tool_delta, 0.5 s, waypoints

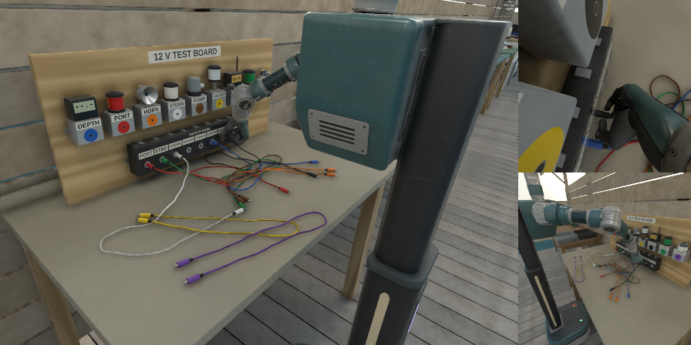R -108 490 1199, -65 76 2, 60 50 62, 9, tips 18 30 107, 18 64 107, 7 44 72, -10 40 64, -21 40 56. Base. Camera 557, 2 46 89, 100 -5 0

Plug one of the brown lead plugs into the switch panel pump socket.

R497500482500500500505t500496499i500504500m500500501r500500502l500500502 B500500500
